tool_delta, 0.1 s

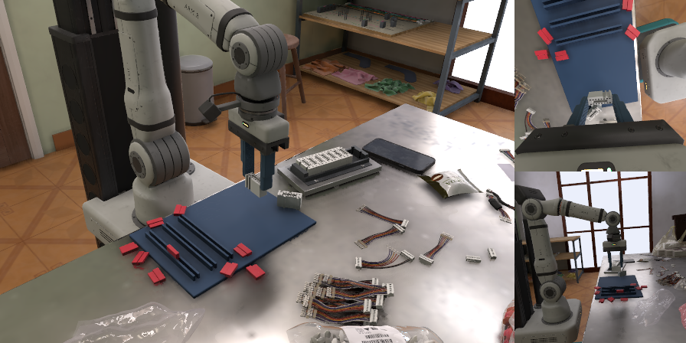R 4 440 699, 0 100 0, -58 0 81, 43. Camera 1271, 1 52 85, 100 -1 0

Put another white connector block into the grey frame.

R439505493499499503490
